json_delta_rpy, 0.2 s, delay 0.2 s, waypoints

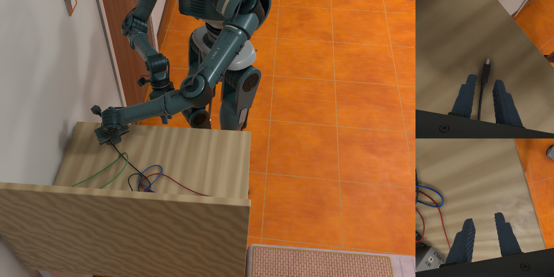R 358 176 927, 11 34 -93, -77 -56 -30, 29. L 550 90 859, -3 -41 -91, -100 6 1, 25. Base. Camera 860 1195 2162, -35 -53 -77, -82 58 -2

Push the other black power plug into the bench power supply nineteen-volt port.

{"right": {"position": {"x": 0.3, "y": 1.1, "z": 0.3}}, "left": {"position": {"x": -1.4, "y": -11.6, "z": -24.2}, "rotation": {"roll": -0.5, "pitch": -0.1, "yaw": 0.4}, "grip": 0.22}, "base": {"forward": 0.6, "left": -0.2, "turn_left": 0.0}}
